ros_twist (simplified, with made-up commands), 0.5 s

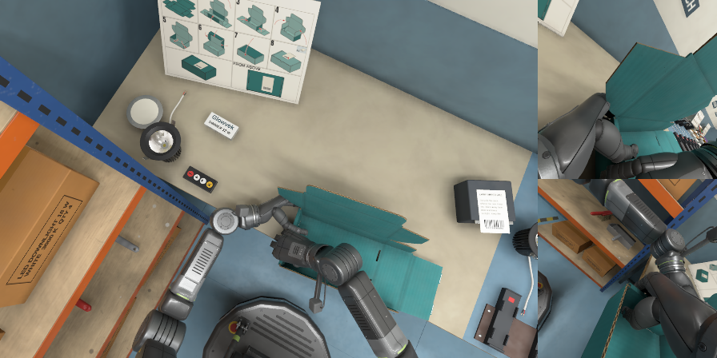R 407 161 788, 0 0 -100, -14 99 0, 3, tips 13 42 122, 16 60 124, 4 60 123, -13 61 120, -28 62 109. L 514 154 838, 3 -99 -14, -99 -5 15, 56, tips 10 -12 124, 21 -83 126, 4 -83 125, -12 -84 122, -28 -86 109. Base. Camera 367 205 1762, 20 10 -97, 48 -88 1

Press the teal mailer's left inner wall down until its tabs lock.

right_twist: {linear: {x: 0.016, y: -0.019, z: 0.000}, angular: {x: 0.01, y: -0.02, z: -0.09}}
right_gripper: {position: 0.000}
right_thumb: {thumb_x: 0.000, thumb_y: 0.000, thumb_z: 0.000}
right_index: {index_x: 0.000, index_y: 0.000, index_z: 0.000}
right_middle: {middle_x: 0.000, middle_y: 0.000, middle_z: 0.000}
right_ring: {ring_x: -0.001, ring_y: -0.002, ring_z: 0.000}
right_little: {little_x: -0.001, little_y: -0.002, little_z: 0.001}
left_twist: {linear: {x: 0.014, y: -0.032, z: 0.001}, angular: {x: -0.01, y: -0.01, z: -0.11}}
left_gripper: {position: 0.056}
left_thumb: {thumb_x: 0.009, thumb_y: 0.004, thumb_z: 0.000}
left_index: {index_x: 0.000, index_y: 0.000, index_z: 0.000}
left_middle: {middle_x: 0.000, middle_y: 0.000, middle_z: 0.000}
left_ring: {ring_x: 0.000, ring_y: 0.000, ring_z: 0.000}
left_little: {little_x: 0.000, little_y: 0.000, little_z: 0.000}
cmd_vel: {linear: {x: 0.000, y: 0.000}, angular: {z: 0.000}}
